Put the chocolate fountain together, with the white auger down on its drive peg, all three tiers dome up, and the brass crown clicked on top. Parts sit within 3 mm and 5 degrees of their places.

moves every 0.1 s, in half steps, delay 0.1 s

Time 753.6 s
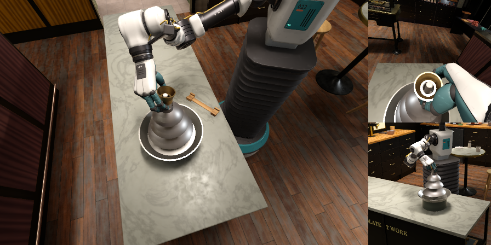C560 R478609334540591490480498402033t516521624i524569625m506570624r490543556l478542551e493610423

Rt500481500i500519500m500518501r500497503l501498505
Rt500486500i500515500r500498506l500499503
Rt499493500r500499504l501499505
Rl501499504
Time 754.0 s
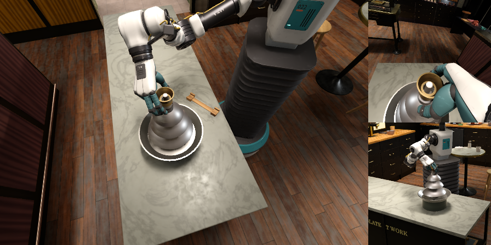C560 R478609334540591490480498402066t515506624i524587625m506587625r490540561l478540555e493610423

Rr500500502
R504484502r500500502l500499502
R504464502r500500502l500500502
R505438504r500500502
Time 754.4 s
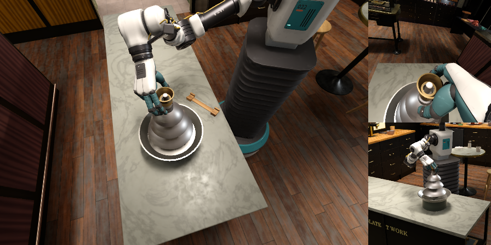C560 R478607334540591490480498402066t515506624i524587625m506587625r490540564l479539559e493609422

R503418505499498503500r500500502
R505404511498494508500r500500502
R507396517497492517500
R508406519496490519500t500513500i500488500m500488500
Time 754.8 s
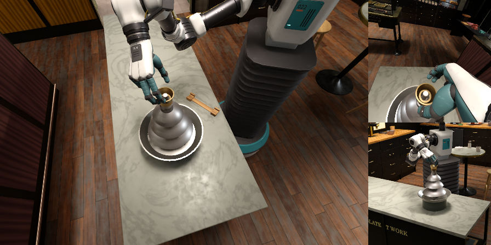C560 R479592335538592490483496402066t515506624i524587625m506587625r490540566l479539560e493605416

R509430518497490517500
R508460512498492511500t500512500i500488500m500488500
R504482507t501503500i499498500m500498499
Rt501512498i499494499m500494498r500500498l500500498
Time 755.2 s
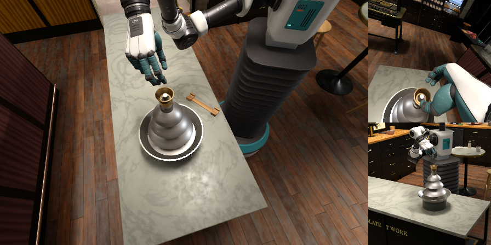C560 R479581338529595490489493401041t515519624i524574625m506574626r490540566l479539560e494599410

Rt500499500i500499500m500498500r499500500l501500500
Rt501510498i500493499m500493499r500500499l500500499
R504494502t500498501i500501501m500501501r500500501l500500501
R504484502t500498501e500488500
